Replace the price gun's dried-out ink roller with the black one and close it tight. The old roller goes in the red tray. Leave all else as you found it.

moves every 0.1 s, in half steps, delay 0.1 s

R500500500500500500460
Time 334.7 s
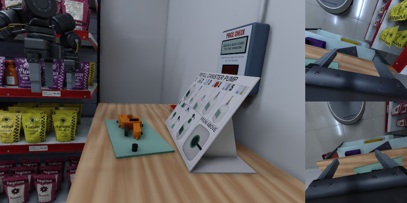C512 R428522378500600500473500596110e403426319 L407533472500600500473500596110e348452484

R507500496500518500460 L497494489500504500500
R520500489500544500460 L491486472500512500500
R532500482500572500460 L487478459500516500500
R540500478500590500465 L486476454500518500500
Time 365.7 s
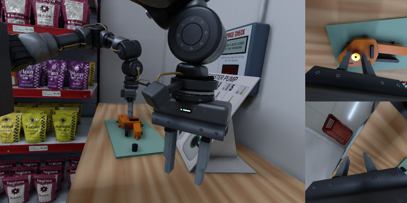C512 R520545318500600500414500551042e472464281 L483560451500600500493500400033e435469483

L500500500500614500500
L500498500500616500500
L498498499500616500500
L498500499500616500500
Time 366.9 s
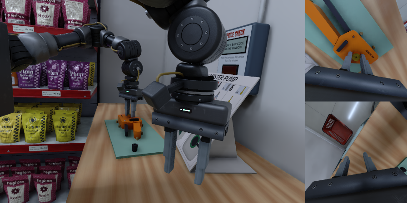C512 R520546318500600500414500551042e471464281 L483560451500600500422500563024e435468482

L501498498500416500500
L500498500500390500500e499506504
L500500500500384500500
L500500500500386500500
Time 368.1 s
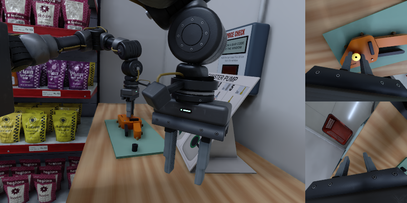C512 R520546318500600500414500551042e471464280 L483560451500600500498500400024e435473484

L500500500500384500500e499504502
L500500500500384500500
L500498500500384500500
L500498500500386500500
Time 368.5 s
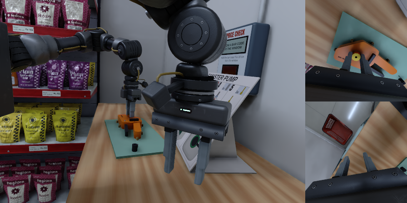C512 R520546318500600500414500551042e471464281 L483560451500600500569500428024e435474485

L500498500500384500500e498490499
L500498500500384500500
L501498498500384500500e498490499
L499500498500384500500
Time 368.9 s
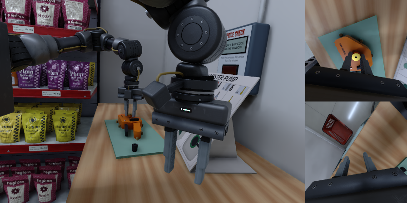C512 R520545318500600500414500551042e472464281 L483560451500600500600500498024e436473485

L498498499500384500500
L498498499500384500500e496506505
L500498500500384500500e498492499
L500496500500386500500e499484496
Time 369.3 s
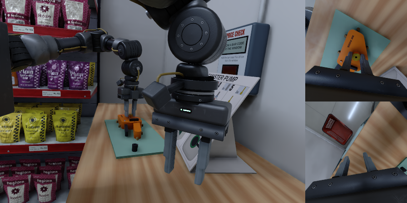C512 R520546318500600500414500551042e472464280 L483560451500600500578500563024e435474485

L500494500500386500500
L500494500500384500500
L501494498500384500500e497502503
L500496500498384499500
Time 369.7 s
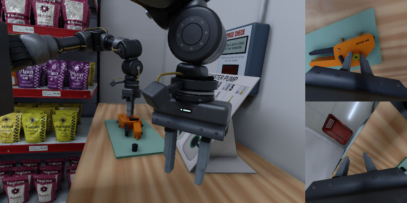C512 R520546318500600500414500551042e472464280 L483559451500600500501500600024e436473485

L501496498499390498500
L499498498498426499500
hold
L500498500500494500500
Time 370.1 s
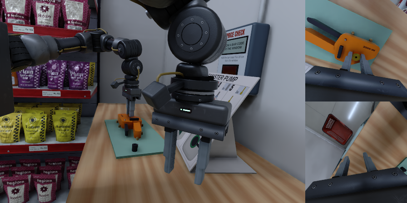C512 R520545318500600500414500551042e472464280 L483559451500600500452500588024e435475485

hold
hold
L498500499498502499510
L500504500498510499509
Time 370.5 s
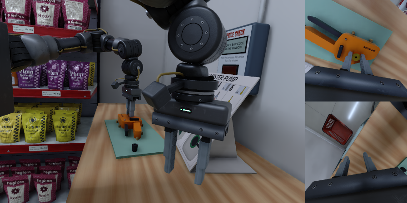C512 R520546318500600500414500551042e472464281 L483559451500600501451499587024e436475485

L500504500500546500500e498492499
L500502500500586500500
L501498498500610500500
L498500499500612500500
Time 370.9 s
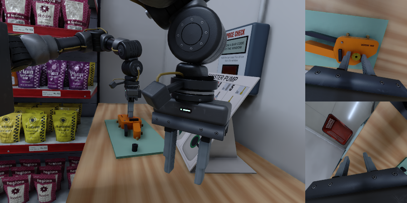C512 R520545318500600500414500551042e472464281 L483560451500600500488500599033e436474485

L498500499500614500500e499490498
L498500499500616500500
L501498498500614500500
L500500500500614500500
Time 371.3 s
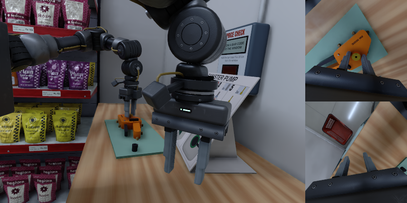C512 R520545318500600500414500551042e472464281 L483559451500600500569500573033e435472484

L500500500500614500500e499488496
L499500502500614500500
L500498500500616500500
L500498500500616500500
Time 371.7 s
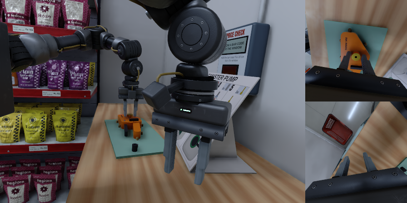C512 R520546318500600500414500551042e471464281 L483560451500600500599500513033e435471484

L501500498501616498500e502488494
L500500500501614498500
L498500499500614500500
L498500499500616500500
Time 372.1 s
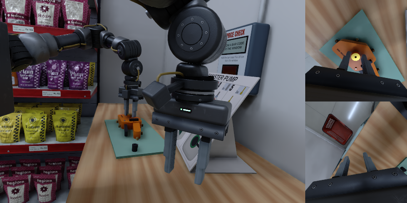C512 R520545318500600500414500551042e472464281 L483560451500600500579500439033e435469483

L500500500500616500500
L500500500500616500500
L500498500500614500500
L500498500501614498500
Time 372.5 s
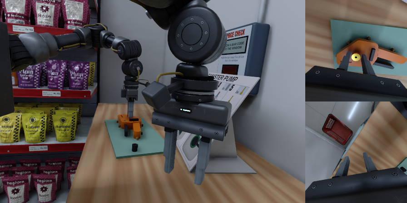C512 R520546318500600500414500551042e472464281 L483560451500600500503500400033e435468483

L500500500501614498500
L498500499500616500500
L500500500500616500500e501508502
L500500500500616500500
